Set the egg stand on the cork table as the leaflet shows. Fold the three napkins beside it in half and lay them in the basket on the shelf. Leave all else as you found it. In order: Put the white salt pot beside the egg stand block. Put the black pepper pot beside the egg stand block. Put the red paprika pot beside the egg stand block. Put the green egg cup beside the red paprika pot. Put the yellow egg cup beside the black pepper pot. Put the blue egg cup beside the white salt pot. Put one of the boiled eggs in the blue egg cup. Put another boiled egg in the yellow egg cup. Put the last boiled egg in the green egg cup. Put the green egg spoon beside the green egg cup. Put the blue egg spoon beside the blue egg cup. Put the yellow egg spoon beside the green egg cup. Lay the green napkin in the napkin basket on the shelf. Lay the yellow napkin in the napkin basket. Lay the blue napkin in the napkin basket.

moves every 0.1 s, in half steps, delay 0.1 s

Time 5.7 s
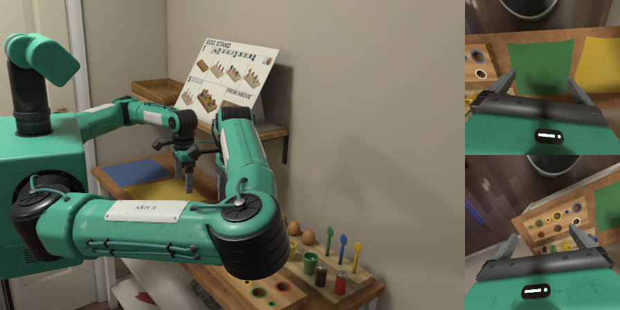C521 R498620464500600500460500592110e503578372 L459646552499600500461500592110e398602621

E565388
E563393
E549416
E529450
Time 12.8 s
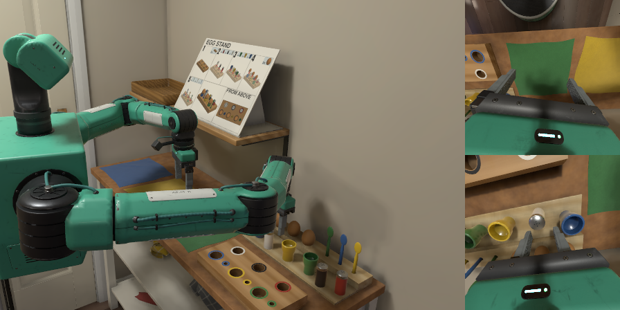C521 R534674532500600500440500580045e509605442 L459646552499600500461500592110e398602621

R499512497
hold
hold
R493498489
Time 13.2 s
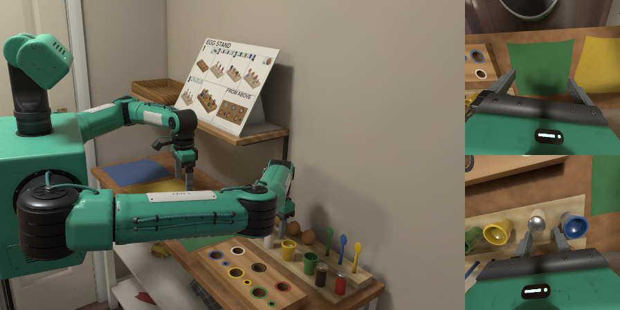C521 R535677532500600500440500580045e509607442 L459646552499600500461500592110e398602621

R487498481
R484498478
R481498481
R480500483
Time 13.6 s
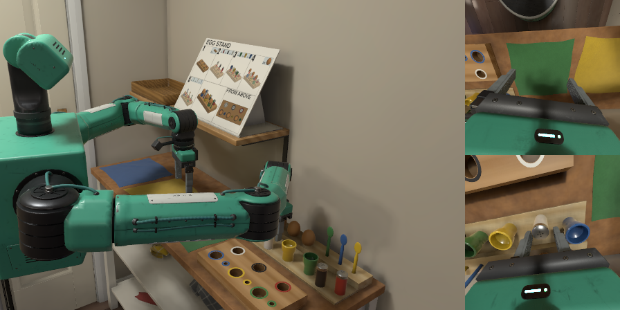C521 R532677528500600500440500580045e510607439 L459646552499600500461500592110e398602621

R481500486
hold
R497498495
hold
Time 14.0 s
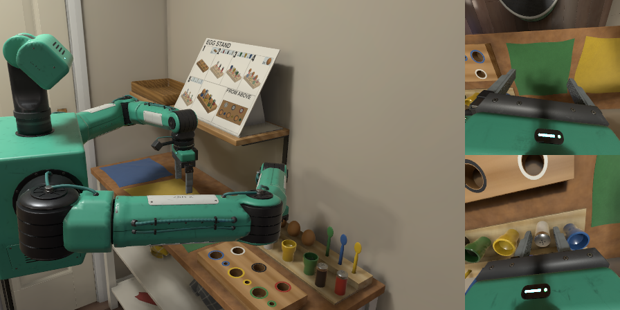C521 R529677526500600500440500580045e511607435 L459646553499600499461500592110e398602621

hold
R499498497500502500493
hold
R499498497500500500493
hold
R499498497500500500493
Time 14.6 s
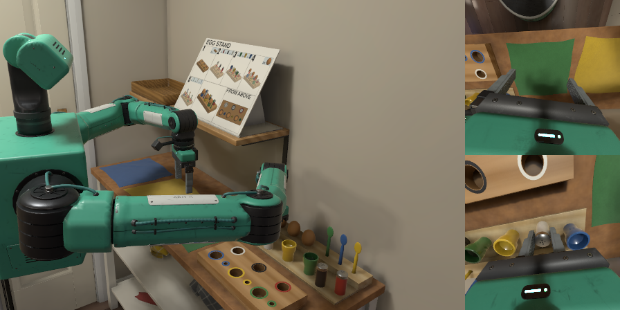C521 R529677526500600500441500581032e511607435 L459646552499600500461500592110e398602621

hold
hold
hold
R499498497502500501493
hold
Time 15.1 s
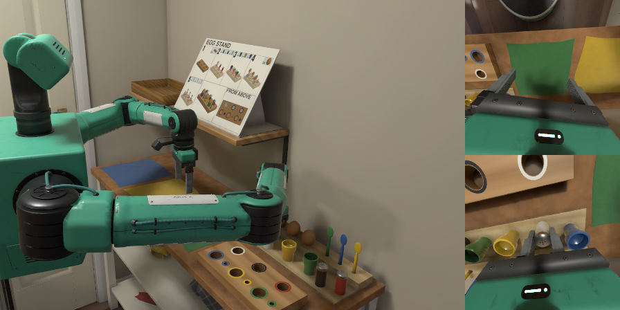C521 R529677526500600500441500581029e511607435 L459646552499600500461500592110e398602621

hold
R499486497
R499472497
R499456497
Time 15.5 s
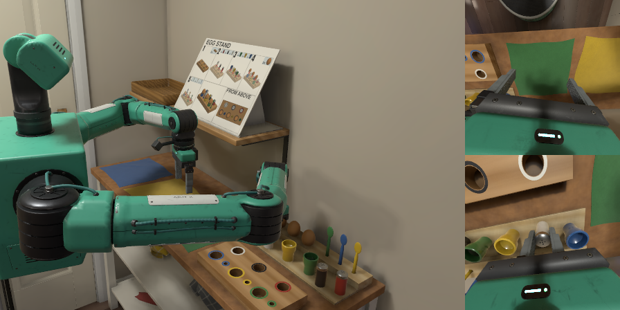C521 R529676526500600500441500581029e511606435 L459646553499600499461500592110e398602621

R495448496
R483446488
R467452477
R451466464498498499500e506474466 Le503500499
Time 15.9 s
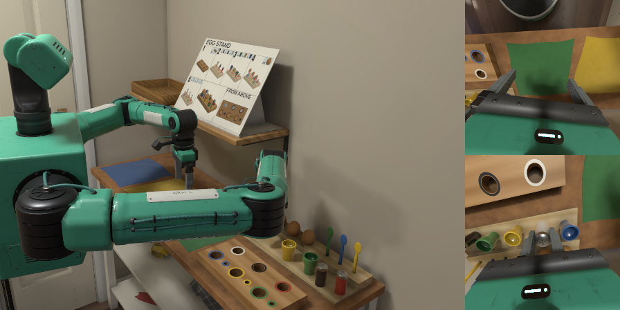C521 R527665525500600501441500581029e512601433 L459646553499600499461500592110e398602621

R436480457
R433492454
R438498456
R449502463
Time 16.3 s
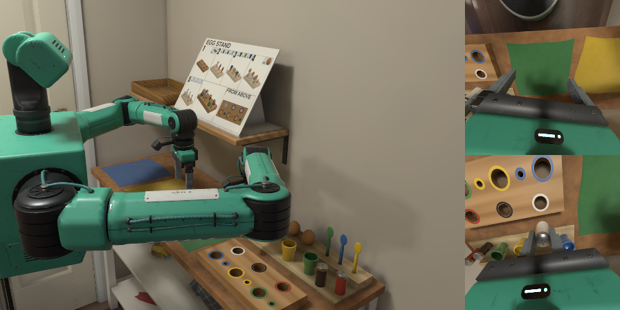C521 R513662516501600500440500580029e513597424 L459646552499600499461500592110e397602621

R458506472
R471514480
R481520488
R490522493
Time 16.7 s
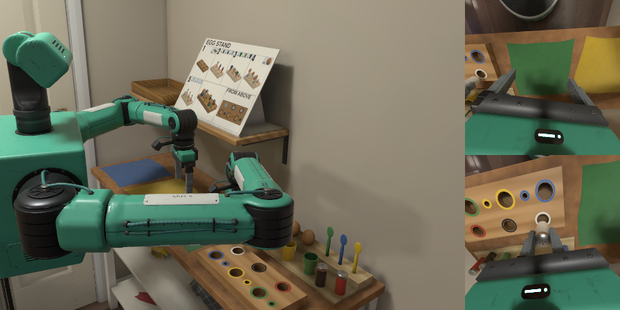C521 R505664511500600500440500580029e514598418 L459646552499600500461500592110e397602621

R495520494
R499512497
hold
hold
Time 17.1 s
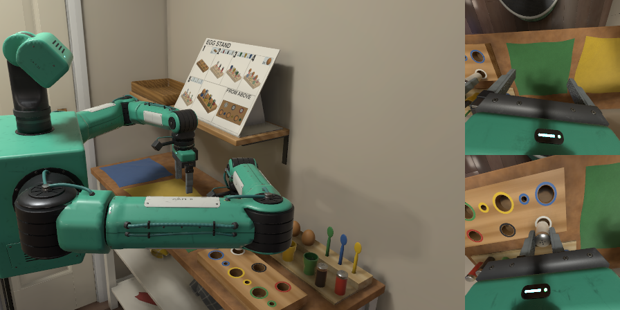C521 R505668510500600500440500580029e514600418 L459646552499600500461500592110e398602621

hold
R496502499
R494506498
R496510499
R496512499
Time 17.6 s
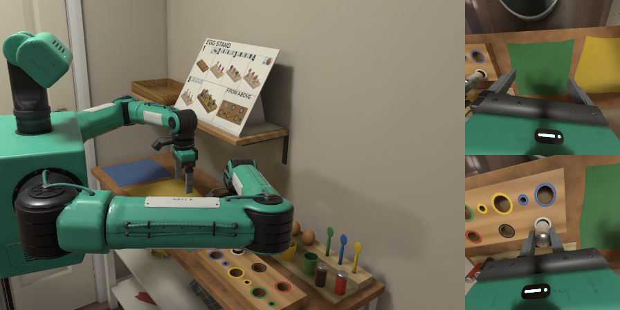C521 R504669510500600500440500580029e514600418 L459646552499600500461500592110e398602621

R499512497
R499512497
R499512497
R499512497
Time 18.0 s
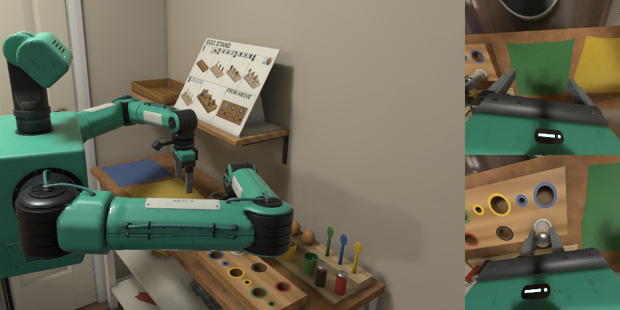C521 R504672510500600500440500580029e514602418 L459646552499600500461500592110e398602621

R499512497
R498512499
R498512499
R499510497
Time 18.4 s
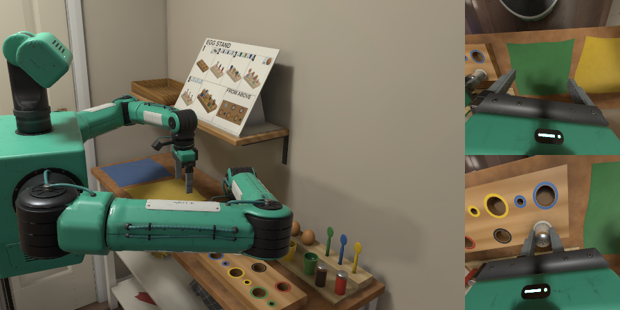C521 R504675510500600500440500580029e514604418 L459646552499600500461500592110e398602621

R499504497
R499500497
hold
hold
R499498497500500500519
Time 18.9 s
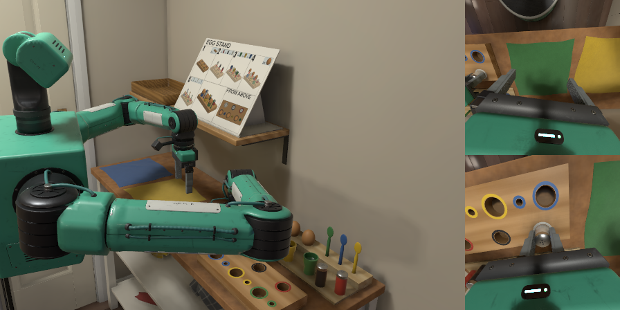C521 R504676510500600500440500580029e513605418 L459646552499600500461500592110e398602621

hold
hold
hold
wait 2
R498486499
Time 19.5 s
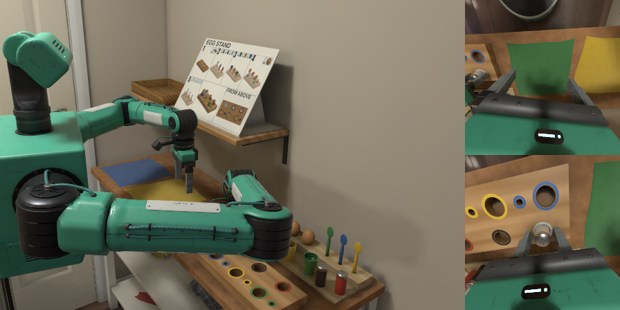C521 R504676510500600500440500580048e513605418 L459646552499600500461500592110e398602621

R498472499
R498456499
R499446497
R504440495
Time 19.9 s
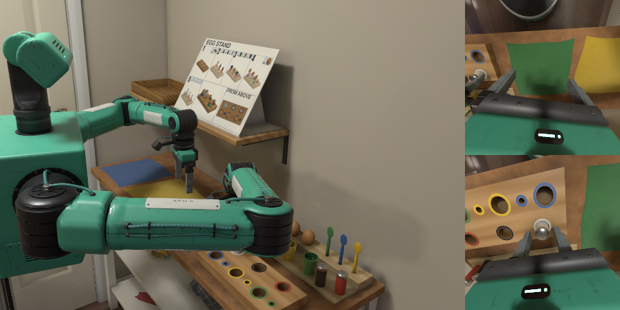C521 R504669510500600500440500580048e514602418 L459646552499600500461500592110e398602621

R511438493500502500500
R516454490500510500500e499470496
R519474487500520500500e500484494
R526486485500526500500e500496485
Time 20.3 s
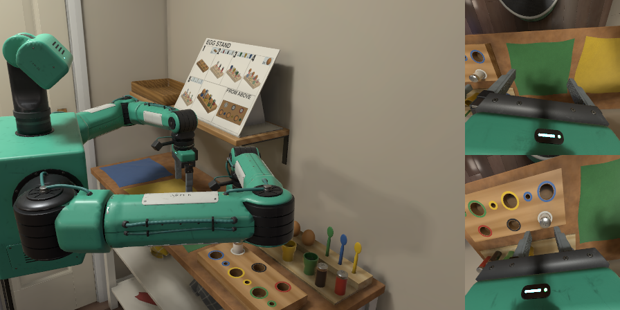C521 R507659509500600500445500583048e514595416 L459646552499600499461500592110e398602621

R533492483500528500500
R536498480500530500500
R538496478500532500500
R536498478500530500500
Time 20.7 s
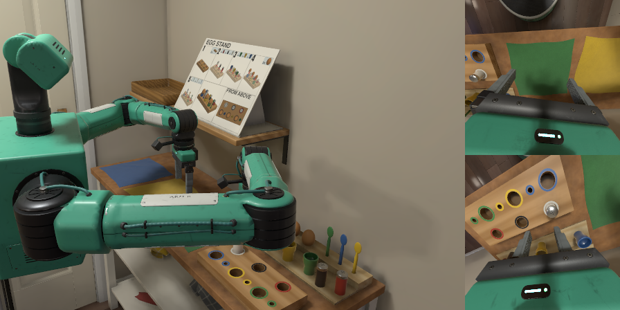C521 R514658505500600500465500594048e514594413 L459646552499600500461500592110e398602621

R536498480501530498500
R538498480501530498500
R538498480500530500500
R538498478500530500500
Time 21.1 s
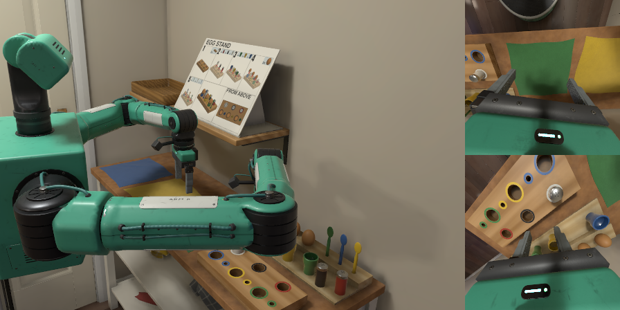C521 R523657501500600500487500599048e514594409 L459646552499600500461500592110e398602621

R538498478500530500500
R536496478500530500500
R536496480500530500500
R538498480501530498500
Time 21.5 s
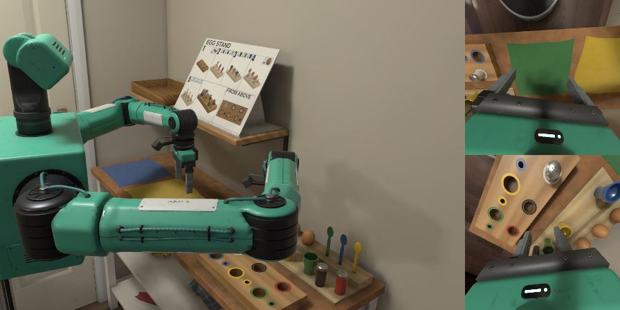C521 R532657497500600500511500599048e514595405 L459646552499600500461500592110e398602621

R538498480501530498500
R538498480500530500500
R536498480500530500500
R536498480500530500500
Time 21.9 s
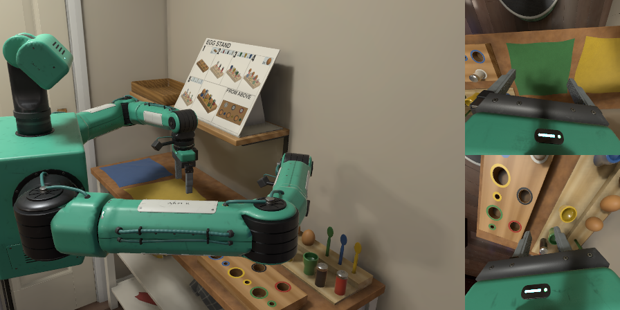C521 R540657493500600500533500594048e513595403 L459646552499600500461500592110e398602621

R536496480500530500500
R538496480500530500500
R538498478501530498500
R536498480499530497500e499496502
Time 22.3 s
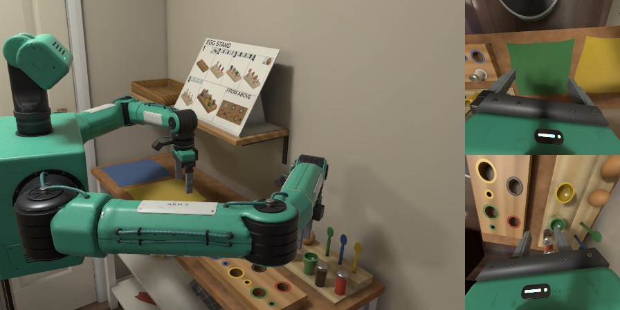C521 R549657489500600500554500584048e513595402 L459646552499600500461500592110e398602621

R536498480498530499500e499494504
R535496482500530500500
R533500481500528500500
R526502485501524498500
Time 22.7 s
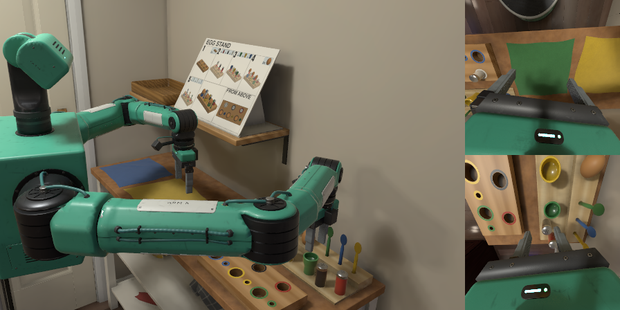C521 R557657485500600500572500569048e513594402 L459646552499600500461500592110e398602621

R518506489501520498500
R513516492500512500500
R511528493500504500500
R505528497
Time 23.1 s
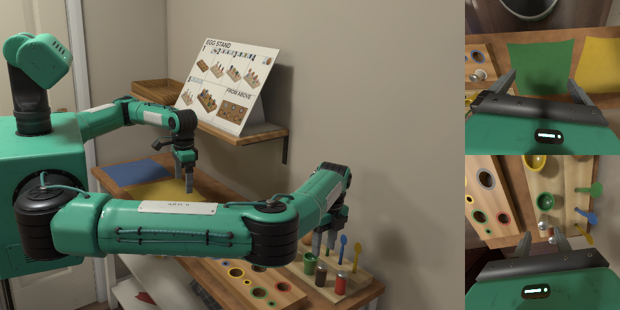C521 R562660483500600500580500560048e513596402 L459646552499600500461500592110e398602621

R501524498
hold
R496502499
hold
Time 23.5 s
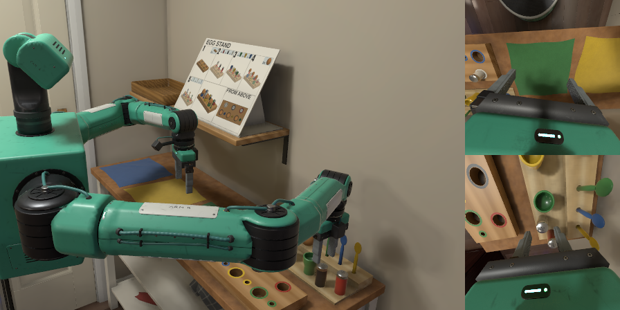C521 R562664482500600500580500560048e513598403 L459646552499600500461500592110e398602621

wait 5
R498498499
hold
hold
R498508499
R501520498
R501530496
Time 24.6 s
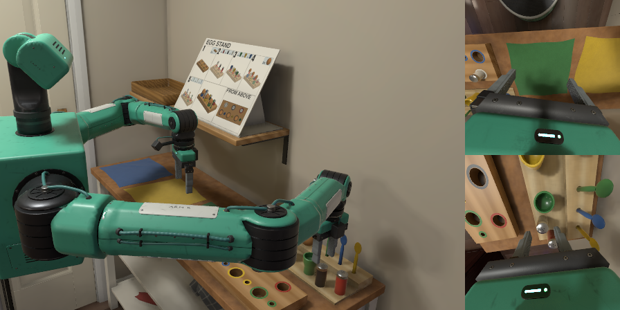C521 R562665483500600500580500560048e513599403 L459646552499600500461500592110e398602621

R501534498
R498534499
R498530499
R498526499
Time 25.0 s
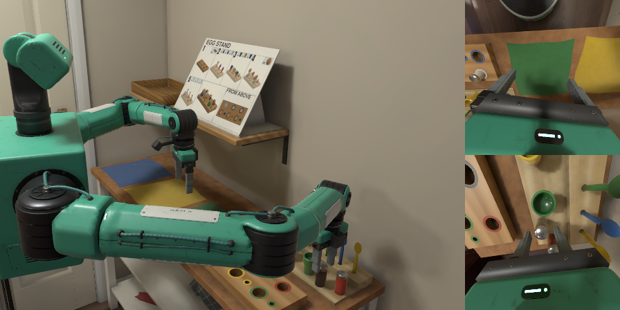C521 R563672482500600500580500560048e514602403 L459646552499600500461500592110e398602621

R499522497
R499512497
hold
hold
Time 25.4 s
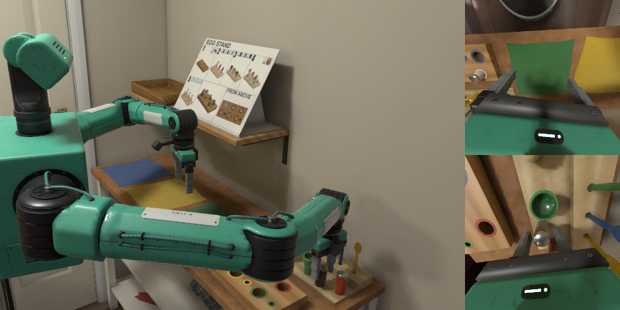C521 R563678482500600500580500560048e513605404 L459646552499600500461500592110e398602621

R498496499500500500493
hold
R498498499500500500493
hold
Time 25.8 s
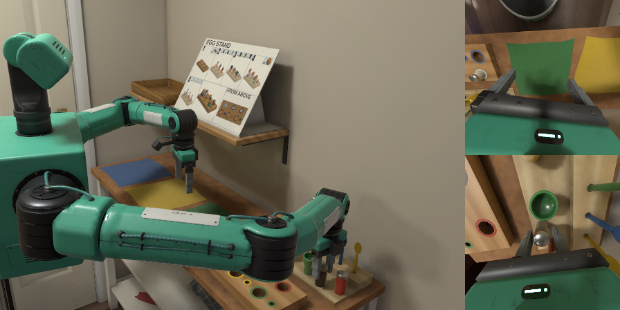C521 R563677482500600500580500560036e513605404 L459646552499600500461500592110e398602621

R496498499500502500493
hold
R499498497500500500493
hold
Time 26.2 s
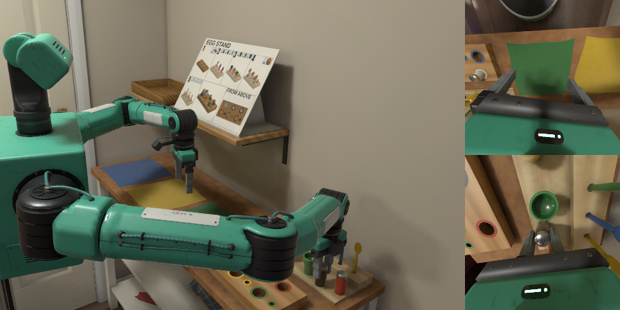C521 R562677482500600500581500559030e513605404 L459646552499600500461500592110e398602621

R498498499501500498493
R498498499
hold
hold
R498486499
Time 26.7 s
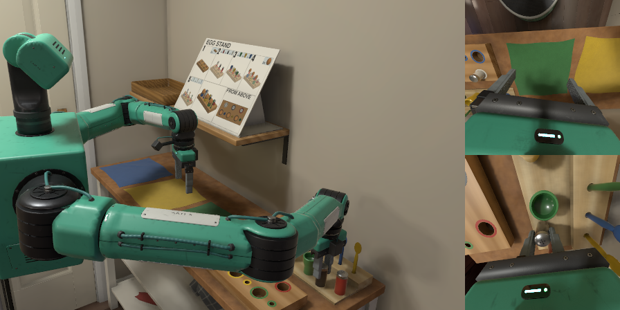C521 R562677482501600500581500559029e513605404 L459646552499600500461500592110e398602621

R498474499
R498458499
R496446499
R489442501
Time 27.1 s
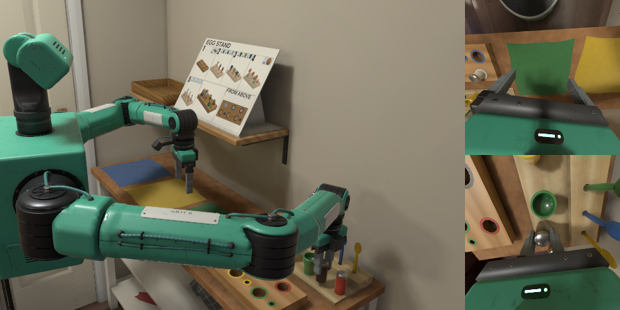C521 R562673482501600500581499559029e513602403 L459646552499600500461500592110e398602621

R476444503
R454456507499500502500
R434472509
R421486513e498488487
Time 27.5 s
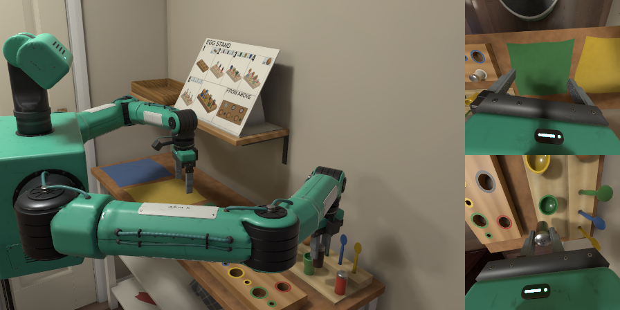C521 R557662483500600500581500559029e513597401 L459646552499600500461500592110e398602621

R411496516e499490491
R409500516
R411500516
R421502513
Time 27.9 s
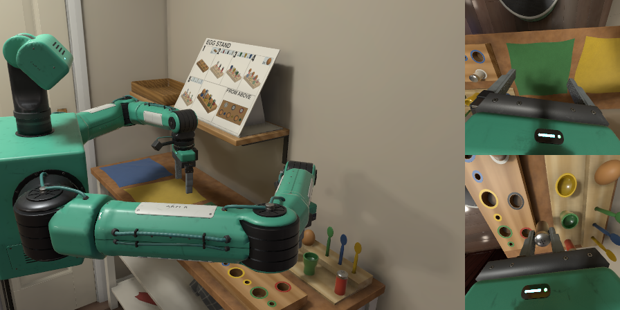C521 R539660487500600500581500559029e513595397 L459646552499600500461500592110e398602621

R431502512
R445506510
R458510506
R474518504
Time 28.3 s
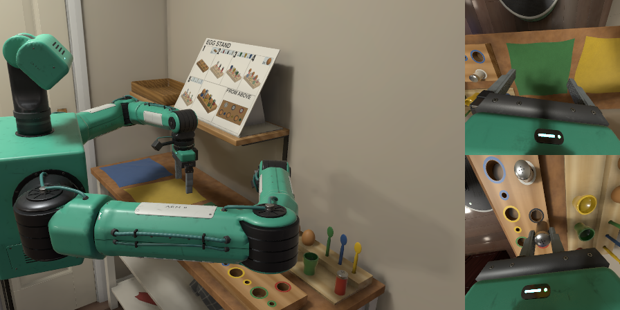C521 R524661489500600500581500559029e513595397 L459646552499600500461500592110e398602621

R485524502
R492524500
R496520499
R498510499
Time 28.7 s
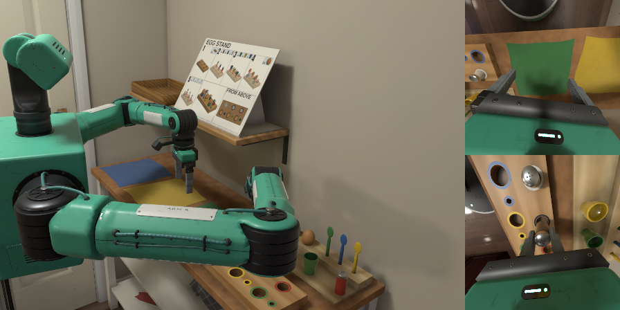C521 R520666490500600500581500559029e513598398 L459646552499600500461500592110e398602621

hold
hold
hold
R499498497
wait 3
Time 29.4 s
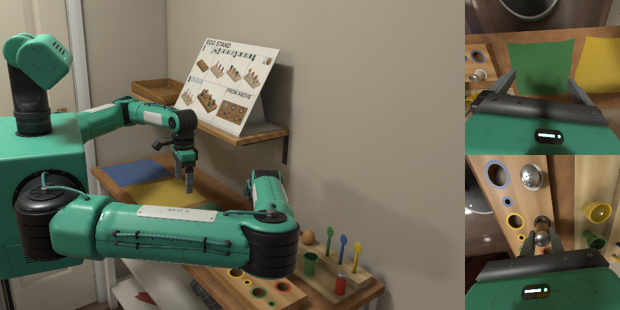C521 R520668490500600500581500559029e513598398 L459646552499600500461500592110e398602621

R497502501
R497508503
R497510501
R498510499
R499512497
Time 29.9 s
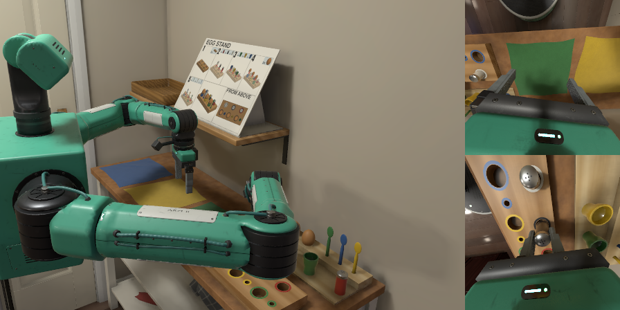C521 R519669491500600500581501559029e513599398 L459646552499600500461500592110e398602621

R499512497
R499512497
R498512499
R498512499
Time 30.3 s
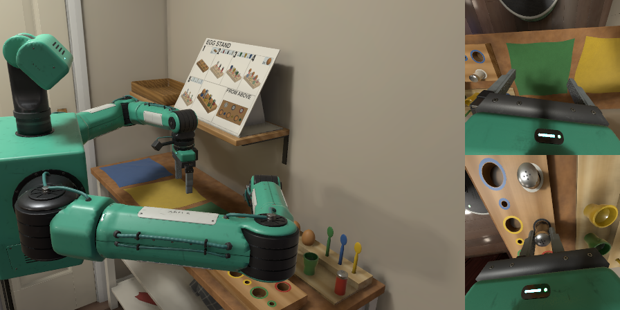C521 R519672491500600500581500559029e513601399 L459646552499600500461500592110e398602621

R498512499
R499510497
R499510497
hold
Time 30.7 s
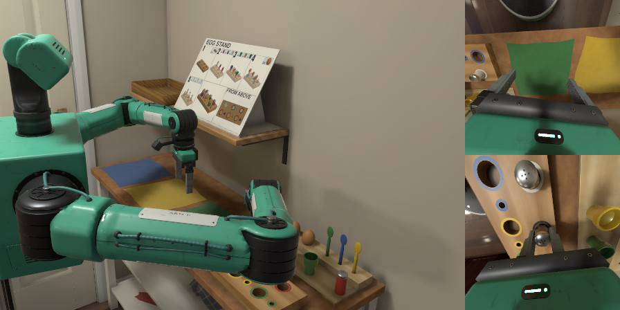C521 R519675491499600500581501559029e513602399 L459646552499600500461500592110e398602621

hold
hold
R498498499500500500521
hold
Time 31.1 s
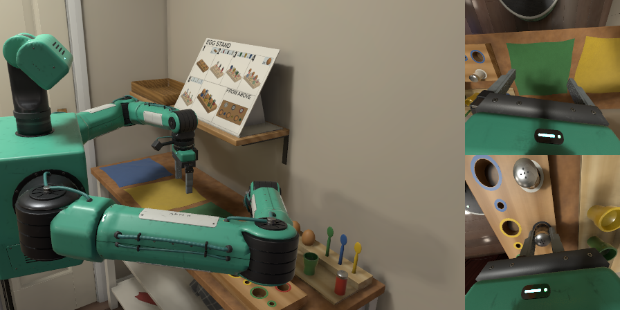C521 R519676491500600500581500559029e513603399 L459646552499600500461500592110e398602621

hold
hold
hold
hold
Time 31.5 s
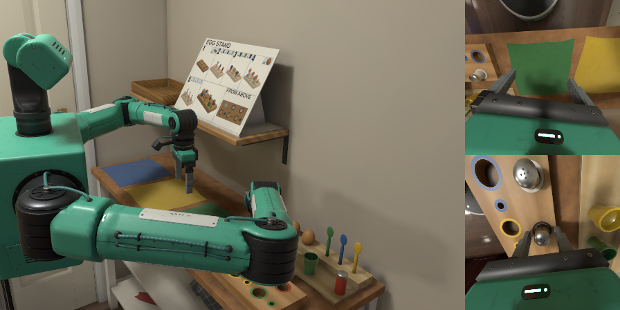C521 R519676491499600500581501559050e513603399 L459646552499600500461500592110e398602621

R499486497
R499472497
R498458499e502476501
R499448497e500470500
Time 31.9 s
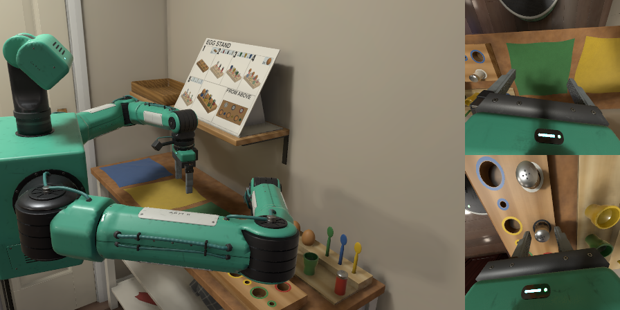C521 R519673491499600500581500559050e513602399 L459646552499600500461500592110e398602621

R503440497
R508440496500498500500
R514456494500490500500
R519474491500482500500
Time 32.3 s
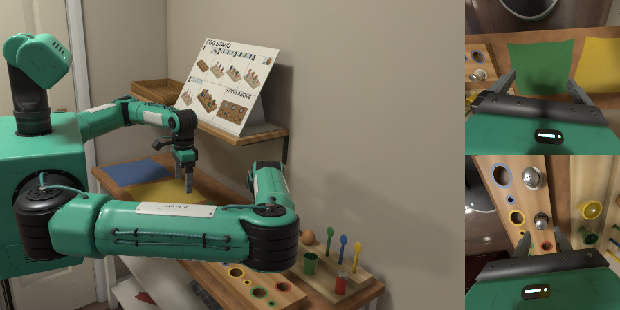C521 R521660490500600500580500561050e513595398 L459646552499600500461500592110e398602621

R524486489500474500500
R529490488500472500500
R533494489500470500500
R535498488502470501500
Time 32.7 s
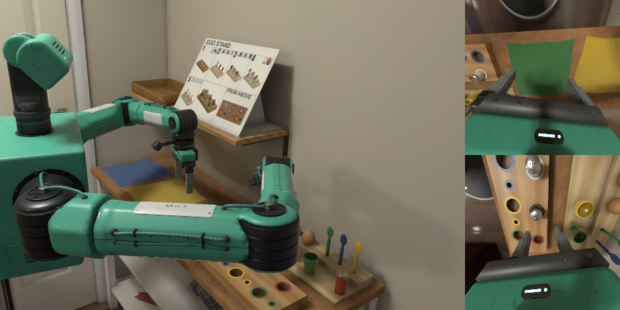C521 R527658488500600500566501575050e513594396 L459646552499600500461500592110e398602621

R538500487502470501500
R538498487501470498500
R535498488501470498500
R535498488500472500500
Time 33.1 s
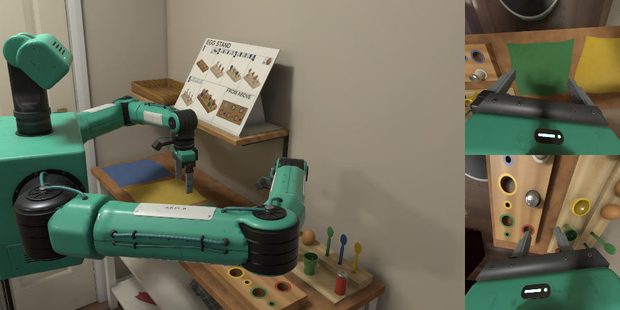C521 R536658486500600500547500588050e512595395 L459646552499600500461500592110e398602621

R538498487500472500500
R538498487501470498500
R536498486501470498500
R536498486500470500500
